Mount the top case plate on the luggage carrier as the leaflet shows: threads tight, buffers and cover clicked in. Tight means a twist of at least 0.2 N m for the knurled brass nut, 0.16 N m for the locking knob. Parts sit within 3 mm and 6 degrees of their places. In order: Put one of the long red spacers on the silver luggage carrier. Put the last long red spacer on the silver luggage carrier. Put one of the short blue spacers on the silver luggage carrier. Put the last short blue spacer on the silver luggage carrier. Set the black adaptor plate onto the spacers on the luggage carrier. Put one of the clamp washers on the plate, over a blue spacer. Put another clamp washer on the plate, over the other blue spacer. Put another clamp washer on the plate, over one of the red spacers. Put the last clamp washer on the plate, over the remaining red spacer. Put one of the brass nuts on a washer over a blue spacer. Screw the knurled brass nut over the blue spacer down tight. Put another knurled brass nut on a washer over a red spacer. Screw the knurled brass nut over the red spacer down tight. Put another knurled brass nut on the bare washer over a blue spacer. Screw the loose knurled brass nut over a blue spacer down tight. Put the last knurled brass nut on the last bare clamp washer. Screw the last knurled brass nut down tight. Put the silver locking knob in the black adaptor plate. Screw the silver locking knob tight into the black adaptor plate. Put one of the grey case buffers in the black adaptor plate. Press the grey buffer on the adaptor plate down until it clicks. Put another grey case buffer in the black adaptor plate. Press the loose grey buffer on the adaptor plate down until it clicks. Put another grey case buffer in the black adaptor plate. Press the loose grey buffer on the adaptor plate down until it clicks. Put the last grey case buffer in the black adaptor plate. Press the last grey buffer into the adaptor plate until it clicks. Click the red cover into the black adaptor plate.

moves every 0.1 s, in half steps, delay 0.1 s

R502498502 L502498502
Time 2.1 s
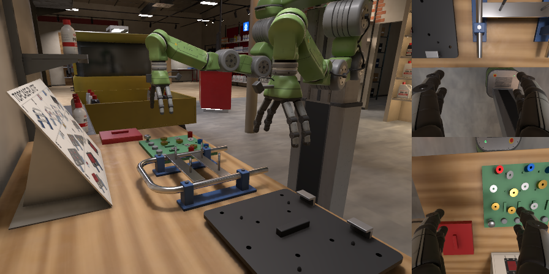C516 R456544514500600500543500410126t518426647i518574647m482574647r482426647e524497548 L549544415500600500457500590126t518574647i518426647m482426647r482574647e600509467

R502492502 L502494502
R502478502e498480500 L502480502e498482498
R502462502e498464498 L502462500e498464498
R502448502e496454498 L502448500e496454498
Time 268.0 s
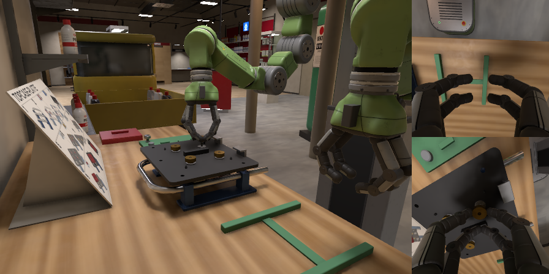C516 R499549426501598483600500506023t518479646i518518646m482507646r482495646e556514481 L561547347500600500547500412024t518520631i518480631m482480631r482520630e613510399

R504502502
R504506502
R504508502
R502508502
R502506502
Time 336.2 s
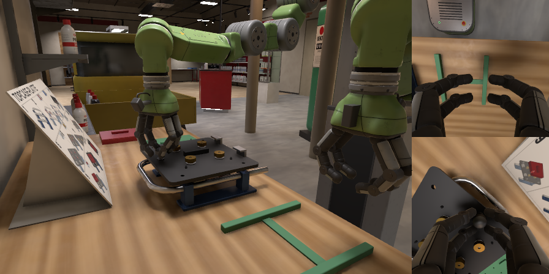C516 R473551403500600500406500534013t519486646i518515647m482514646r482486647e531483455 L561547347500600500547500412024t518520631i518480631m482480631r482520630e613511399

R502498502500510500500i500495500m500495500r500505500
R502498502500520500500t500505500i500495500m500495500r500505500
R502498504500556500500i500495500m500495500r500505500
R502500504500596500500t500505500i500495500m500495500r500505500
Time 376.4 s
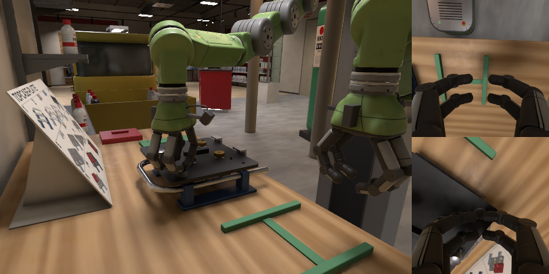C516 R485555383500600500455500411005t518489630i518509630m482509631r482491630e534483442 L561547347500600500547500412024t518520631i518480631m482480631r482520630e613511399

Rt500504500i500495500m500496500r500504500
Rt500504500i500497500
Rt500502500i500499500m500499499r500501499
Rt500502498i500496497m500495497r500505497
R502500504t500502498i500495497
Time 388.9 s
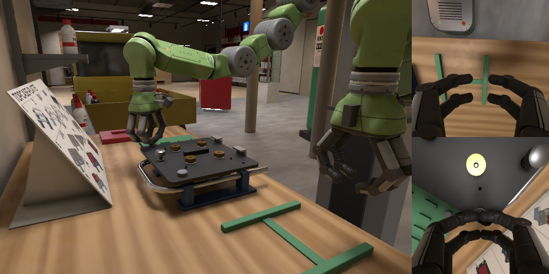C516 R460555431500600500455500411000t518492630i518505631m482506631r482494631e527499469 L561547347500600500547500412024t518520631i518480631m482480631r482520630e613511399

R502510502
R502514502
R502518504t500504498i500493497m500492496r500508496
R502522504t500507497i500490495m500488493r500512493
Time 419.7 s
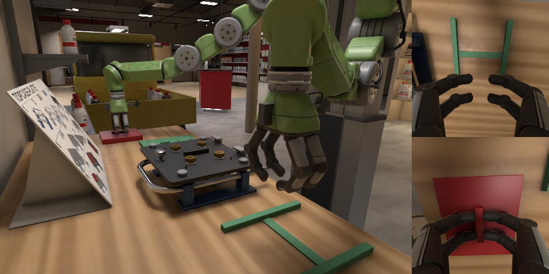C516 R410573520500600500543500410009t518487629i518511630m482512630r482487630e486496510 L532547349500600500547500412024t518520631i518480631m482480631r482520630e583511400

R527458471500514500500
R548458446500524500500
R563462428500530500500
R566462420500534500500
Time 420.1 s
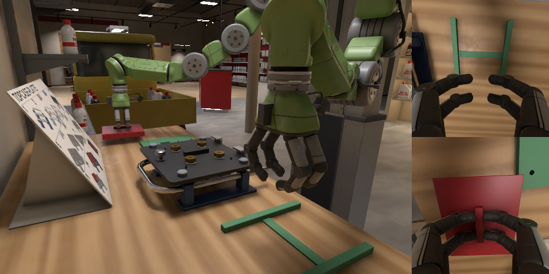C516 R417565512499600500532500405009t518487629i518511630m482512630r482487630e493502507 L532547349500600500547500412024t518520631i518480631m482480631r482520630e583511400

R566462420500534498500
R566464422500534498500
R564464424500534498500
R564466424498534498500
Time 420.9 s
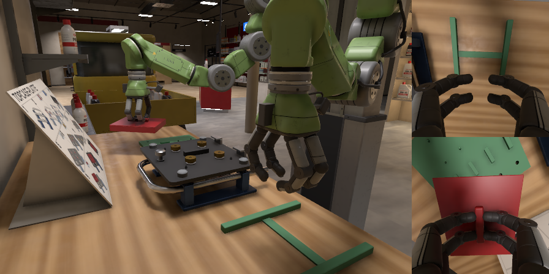C516 R443550480498600500484500401009t518487629i518511630m482512630r482487630e515513495 L532547349500600500547500412024t518520631i518480631m482480631r482520630e583511400

R571474415498536498500
R573478413498536498500
R575486411500538498500
R579492409500540498500
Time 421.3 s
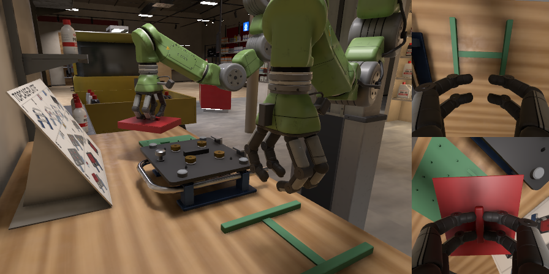C516 R459545459499600501456500410009t518487629i518511630m482512630r482487630e525511489 L532547349500600500547500412024t518520631i518480631m482480631r482520630e583511400

R580496405498540498500
R580498405498540500500
R580498405498540500500
R582498404498540498500
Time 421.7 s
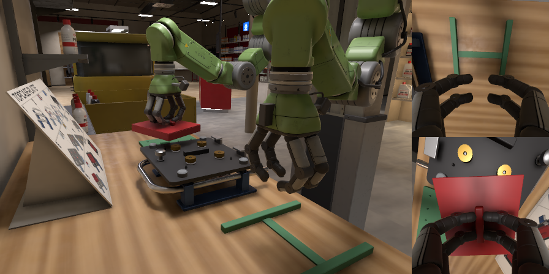C516 R475545439499600501432500427009t518487629i518511630m482512630r482487630e531511485 L532547348500600500547500412024t518520631i518480631m482480631r482520630e583511400

R582500406498540498500
R580500407498538500500
R573504417498534500500
R559510433498526500500
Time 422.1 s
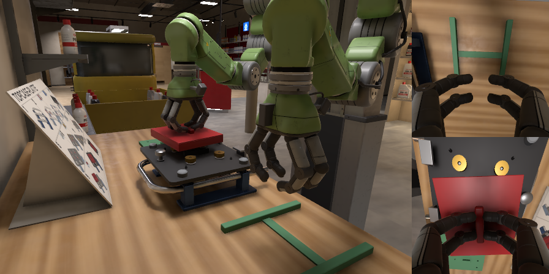C516 R491546420499600501415500447009t518487629i518511630m482512630r482487630e534511477 L532547348500600500547500412024t518520631i518480631m482480631r482520630e583511400

R538510458498516500500
R518504482
Re503464506
Re503462508
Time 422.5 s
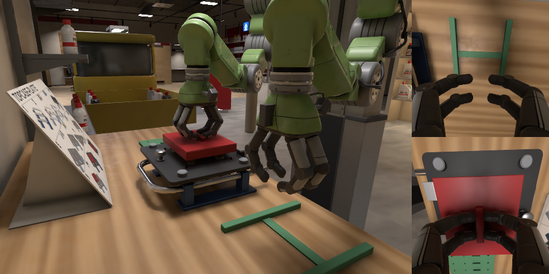C516 R496547414499600501411500454009t518487629i518511630m482512630r482487630e535512474 L532547348500600500547500412024t518520631i518480631m482480631r482520630e583511400

Re503462508
Re503462506
Re503460506
R500498502
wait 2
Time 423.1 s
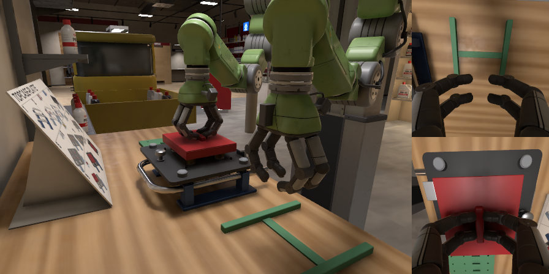C516 R496547414499600500411500454009t518487629i518511630m482512630r482487630e535512475 L532547348500600500547500412024t518520631i518480631m482480631r482520630e583511400

hold
R500510504
R498522502498502500500e502510504
R498526502e501510506
R500522502
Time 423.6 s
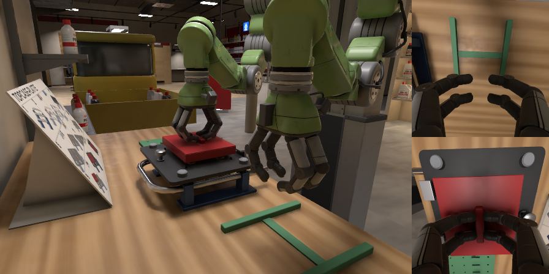C516 R495550414500600500411500454009t518487629i518511630m482512630r482487630e535514475 L532547348500600500547500412024t518520631i518480631m482480631r482520630e583511400

R502516504
R502510502
R502514502
R502520502
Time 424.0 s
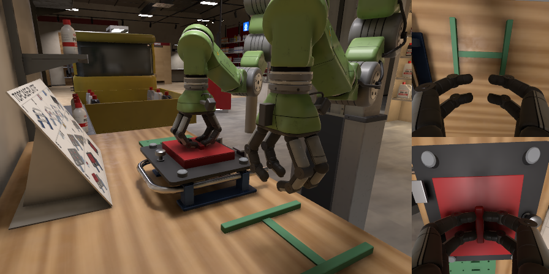C516 R495553414499600499411499454009t518487629i518512630m482512630r482487630e535515476 L532547349500600500547500412024t518520631i518480631m482480631r482520630e583511400

R502526502i500478485m500478485r500523485
R502532502
hold
R504530502
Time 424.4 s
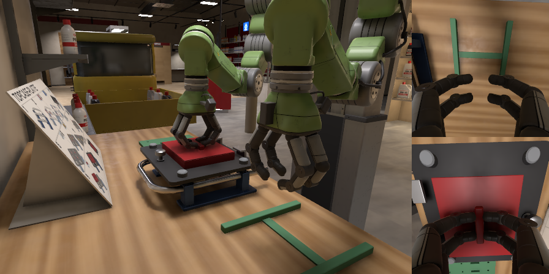C516 R495553414499600498411498454009t518486628i518511629m482512629r482486629e535516476 L532547349500600500547500412024t518520631i518480631m482480631r482520630e583511400

hold
hold
R504510502
R504494500504500496500
R504490500
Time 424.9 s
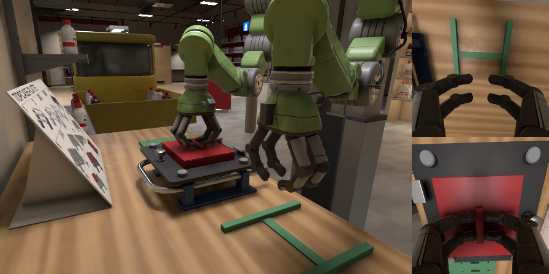C516 R495553414499600499411499454009t518486628i518511629m482512629r482486629e535516476 L532547349500600500547500412024t518520631i518480631m482480631r482520630e583511400

hold
hold
hold
R504496500t500510494i500483489m500483489r500519489
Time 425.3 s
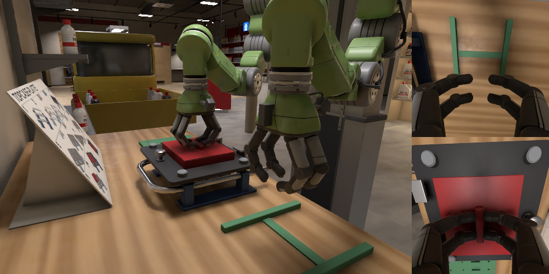C516 R495553414500600500411500454009t518487629i518511630m482512630r482487630e535515476 L532547348500600500547500412024t518520631i518480631m482480631r482520630e583511400

R502498500t500503498i500493497m500493497r500507497
Rt500499500i500499500m500499500r500499500
R504496500t500498500i500501500m500501500
R502480500t500498500i500502500m500502500r500498500
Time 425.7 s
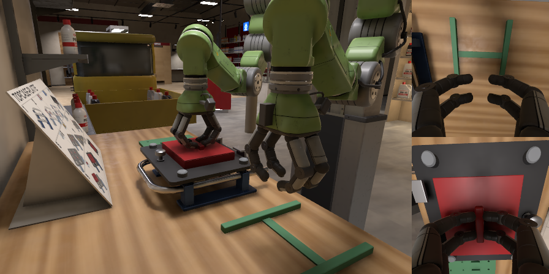C516 R495553414500600500411500454012t518485630i518512631m482513631r482485631e535515475 L532547348500600500547500412024t518520631i518480631m482480631r482520630e583511400

R502462504t500498499i500502499m500502499r500498499
R494450521t500495500i500507499m500507499r500494500
R488452545t500489502i500512500m500512500r500489500
R475466574t500488502i500514500m500514500r500488500
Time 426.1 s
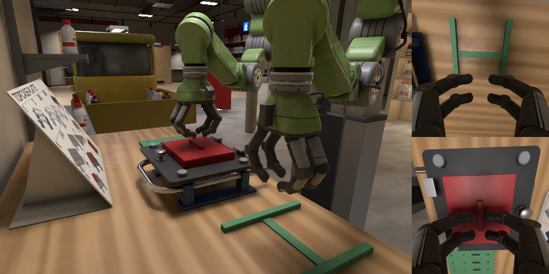C516 R494544418500600499411500454024t518479630i518519630m482519630r482480630e535509477 L532547348500600500547500412024t518520631i518480631m482480631r482520630e583511400

R466486595i500510501r500491500
R461496607m500505500
R459498609t500499500
R459498607
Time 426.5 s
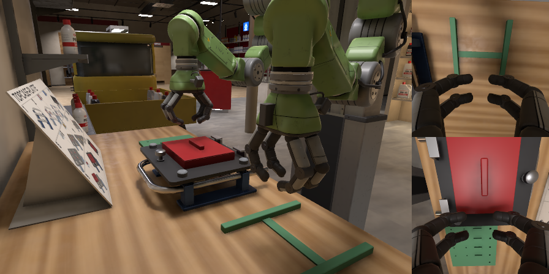C516 R486541439500600499411500454042t518470631i518528631m482528630r482471630e538507489 L532547349500600500547500412024t518520631i518480631m482480631r482520630e583511400

R462498605
R463498605
R464498601
R469498585
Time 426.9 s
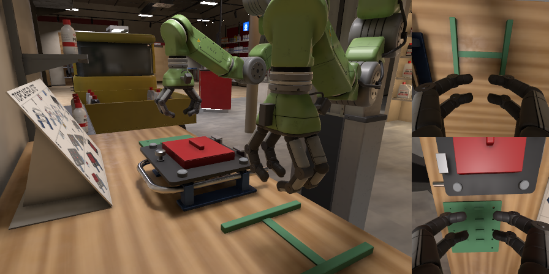C516 R478541460500600499411500454042t518471631i518528631m482528630r482471630e541506496 L532547348500600500547500412024t518520631i518480631m482480631r482520630e583511400

R478500564
R488500537
hold
hold
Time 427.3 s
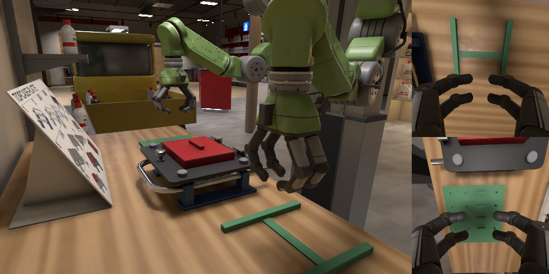C516 R475541469500600499411500454042t518471631i518528631m482528630r482471630e541506497 L532547349500600500547500412024t518520631i518480631m482480631r482520630e583511400

hold
hold
hold
hold
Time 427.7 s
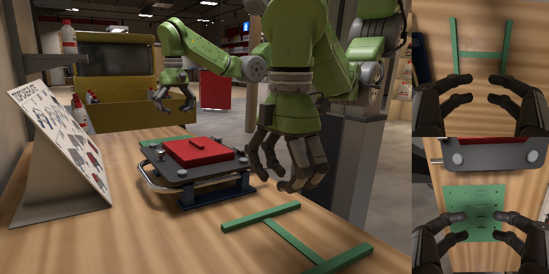C516 R475541468500600500411500454042t518471631i518528631m482528630r482471630e541505497 L532547348500600500547500412024t518520631i518480631m482480631r482520630e583511400

hold
hold
hold
hold
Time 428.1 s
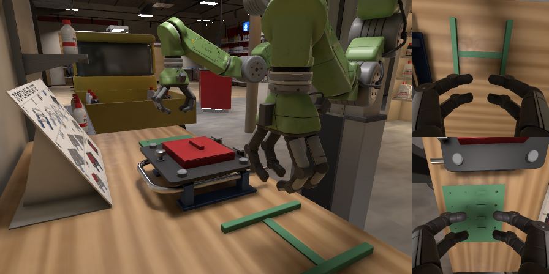C516 R475541468500600500411500454042t518471631i518528631m482528630r482471630e541505497 L532547349500600500547500412024t518520631i518480631m482480631r482520630e583511400

hold
hold
hold
hold
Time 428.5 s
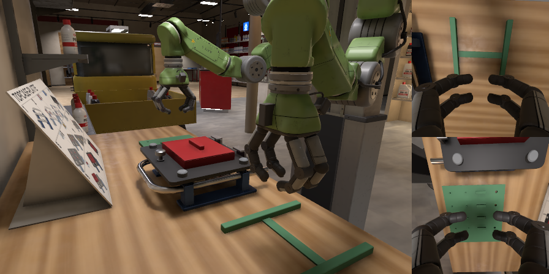C516 R475541468500600500411500454042t518471631i518528631m482528630r482471630e541505497 L532547349500600500547500412024t518520631i518480631m482480631r482520630e583511400

done
